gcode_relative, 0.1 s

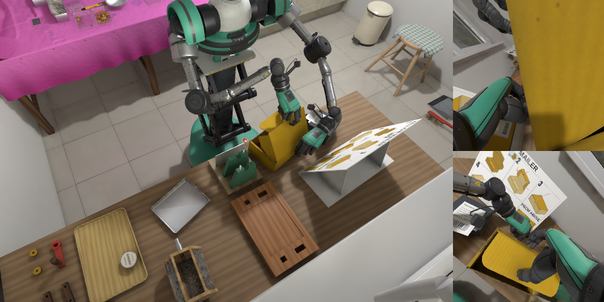R 462 31 1003, -6 -1 -100, 98 17 -7, 58, tips 15 11 125, 24 86 125, 6 84 126, -10 40 66, -21 39 60. L 576 52 856, 10 -40 -91, -22 88 -41, 0, tips 14 -44 122, 24 -50 125, 5 -51 126, -10 -42 60, -21 -40 55. Base. Camera 969 -570 1883, -46 29 -84, 49 87 3

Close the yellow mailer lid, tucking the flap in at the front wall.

T1 G91 G1 X0.9 Y-0.3 Z0.4 A0.0 B0.0 C0.0 S54.8
T1 M100 (index) 0.0 -2.3 -0.1
T2 G91 G1 X0.0 Y0.0 Z0.0 A0.0 B0.0 C0.0 S0.1
